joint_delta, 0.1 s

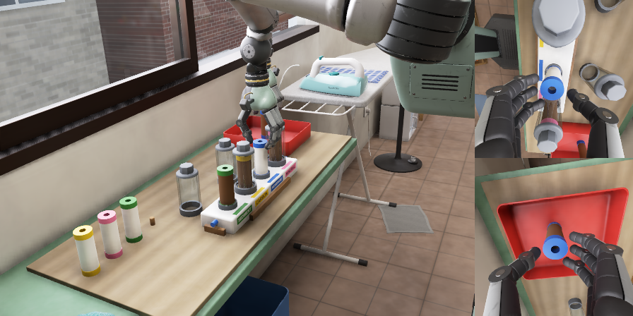R joints 96 35 -123 57 -67 20 -62, 648 -389 934, -1 1 -100, -100 5 1, 47, tips 0 -31 144, 23 33 146, 0 34 146, -23 21 144. L joints 105 -3 -117 87 -65 17 0, 492 -54 974, -3 3 -100, 100 0 -3, 48, tips 0 31 145, 23 -32 147, 0 -34 147, -23 -21 145. Torso joints 806. Base. Camera -43 979 1424, 47 -79 -39, -87 -49 -6

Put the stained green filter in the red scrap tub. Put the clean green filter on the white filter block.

R548510506526456506498519t500490501i500509500m500509500r500517502 L540523525520474531494520t500511500i500491500m500491500r500482502 B500500500
